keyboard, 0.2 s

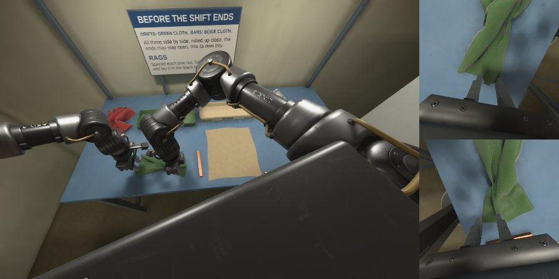R -146 618 236, 1 100 0, -10 0 100, 30. L -337 617 253, 0 100 0, 10 0 -100, 30. Base. Head -23 57. Camera 669, 0 84 54, 100 0 0

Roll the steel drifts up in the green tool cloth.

-
